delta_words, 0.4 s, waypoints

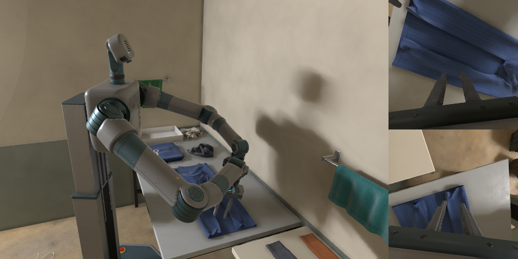R 137 792 968, -21 98 2, -98 -21 7, 37. L 212 786 1174, -10 99 9, -75 -14 65, 37. Base. Camera 900, 1 36 93, 100 -2 0

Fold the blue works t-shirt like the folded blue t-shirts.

R left 3 up 1 away 34 ccw 3 L right 0 B508492482
